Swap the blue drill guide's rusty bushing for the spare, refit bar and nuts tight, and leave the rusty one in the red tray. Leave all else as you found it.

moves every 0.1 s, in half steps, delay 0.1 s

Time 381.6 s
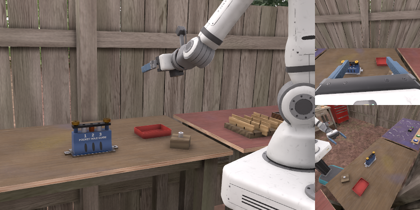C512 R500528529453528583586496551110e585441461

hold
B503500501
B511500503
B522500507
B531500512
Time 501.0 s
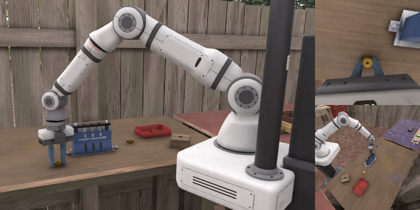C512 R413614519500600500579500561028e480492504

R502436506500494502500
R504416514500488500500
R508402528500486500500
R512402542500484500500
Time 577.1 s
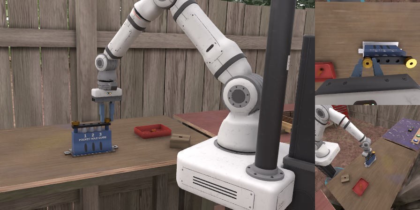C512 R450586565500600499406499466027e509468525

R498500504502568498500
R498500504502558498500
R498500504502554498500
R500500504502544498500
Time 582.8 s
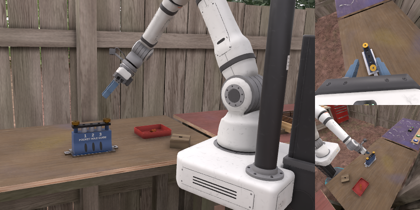C512 R448558561432572484484506598050e533452520

R512478496508524522500
R510492496506518516500
R504502498504512510500
hold
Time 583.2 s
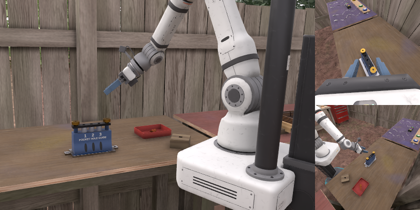C512 R450556561423563498497500600050e537449516

R500500500
hold
hold
hold
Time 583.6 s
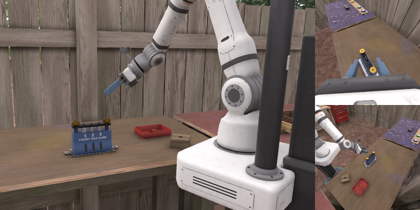C512 R450556561422563498498500600050e537449516

hold
hold
hold
hold
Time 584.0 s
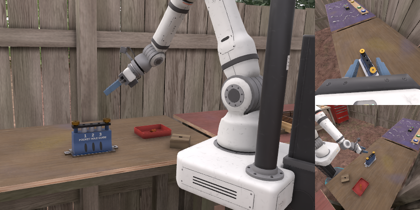C512 R450556561422563498498500600050e537449516

hold
hold
hold
hold
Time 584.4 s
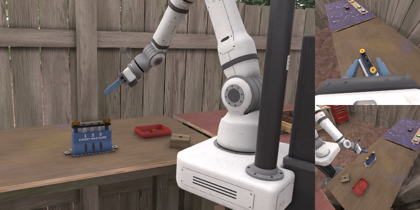C512 R450556561422563498498500600050e537449516

done
